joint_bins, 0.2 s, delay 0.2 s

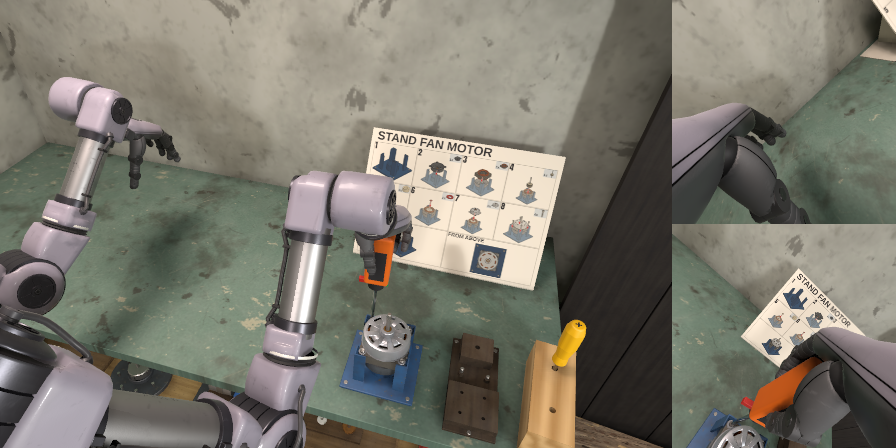R joints 26 18 114 21 -101 -2, 550 -344 248, 4 -7 -100, 99 17 3, 36, tips 13 21 124, 23 71 125, 5 73 126, -13 73 121, -32 67 110. L joints 34 -17 99 -17 -96 -3, 598 177 236, 0 0 -100, -100 0 0, 96, tips 15 12 123, 26 -105 124, 5 -106 125, -16 -106 122, -40 -102 103. Torso joints 738. Base. Camera -10 -533 810, 69 32 -64, 44 -90 2

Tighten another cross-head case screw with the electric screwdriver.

128 128 128 128 128 128 55 128 128 128 128 128 128 128 128 128 128 128 128 128 128 128 128 128 128 128 128 128 255 128 128 128 128 128 128 128 128 128 128 128 128 128 128 128 128 128 128 128
